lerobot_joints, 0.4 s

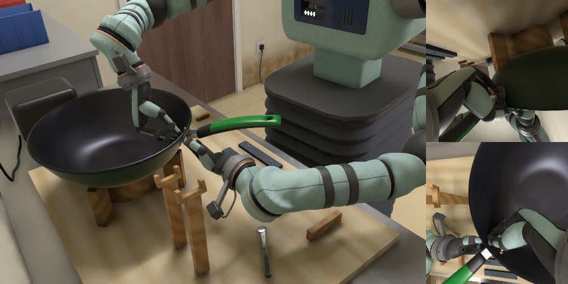R joints 70 40 -56 81 123 -92 128, 508 -32 1018, -42 78 -46, 44 -27 -86, 0, tips 12 34 104, 18 41 105, 3 39 105. L joints 36 23 -33 76 148 -70 143, 496 -21 1006, 30 -78 55, 47 62 63, 6, tips 15 -24 91, 15 -50 91, 6 -37 58. Torso joints 302. Base. Camera 831 484 1397, -52 -65 -56, -75 66 -7
{"right_j1.pos": 70.2, "right_j2.pos": 40.2, "right_j3.pos": -56.2, "right_j4.pos": 80.8, "right_j5.pos": 122.8, "right_j6.pos": -91.7, "right_j7.pos": 128.3, "right_grip.pos": 0, "right_thumb_x.pos": 12.1, "right_thumb_y.pos": 34.4, "right_thumb_z.pos": 104.4, "right_index_x.pos": 17.9, "right_index_y.pos": 40.9, "right_index_z.pos": 105.1, "right_middle_x.pos": 3.3, "right_middle_y.pos": 39.1, "right_middle_z.pos": 104.8, "left_j1.pos": 36.3, "left_j2.pos": 22.7, "left_j3.pos": -32.5, "left_j4.pos": 75.7, "left_j5.pos": 147.9, "left_j6.pos": -69.7, "left_j7.pos": 142.7, "left_grip.pos": 8, "left_thumb_x.pos": 15.0, "left_thumb_y.pos": -24.4, "left_thumb_z.pos": 90.6, "left_index_x.pos": 15.2, "left_index_y.pos": -50.0, "left_index_z.pos": 90.8, "left_middle_x.pos": 5.8, "left_middle_y.pos": -36.6, "left_middle_z.pos": 57.8, "t1.pos": 301.9, "forward.pos": 0.0, "left.pos": 0.0, "turn_left.pos": 0.0}

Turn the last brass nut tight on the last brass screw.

{"right_j1.pos": 70.1, "right_j2.pos": 40.2, "right_j3.pos": -56.3, "right_j4.pos": 81.0, "right_j5.pos": 122.7, "right_j6.pos": -91.6, "right_j7.pos": 128.4, "right_grip.pos": 0, "right_thumb_x.pos": 13.5, "right_thumb_y.pos": 40.2, "right_thumb_z.pos": 102.6, "right_index_x.pos": 17.4, "right_index_y.pos": 37.4, "right_index_z.pos": 103.9, "right_middle_x.pos": 3.5, "right_middle_y.pos": 38.9, "right_middle_z.pos": 104.5, "left_j1.pos": 38.3, "left_j2.pos": 21.9, "left_j3.pos": -33.9, "left_j4.pos": 70.4, "left_j5.pos": 158.0, "left_j6.pos": -76.3, "left_j7.pos": 150.8, "left_grip.pos": 9, "left_thumb_x.pos": 15.0, "left_thumb_y.pos": -25.9, "left_thumb_z.pos": 90.5, "left_index_x.pos": 14.2, "left_index_y.pos": -55.5, "left_index_z.pos": 92.4, "left_middle_x.pos": 5.8, "left_middle_y.pos": -36.7, "left_middle_z.pos": 58.7, "t1.pos": 301.8, "forward.pos": 0.0, "left.pos": 0.0, "turn_left.pos": 0.0}
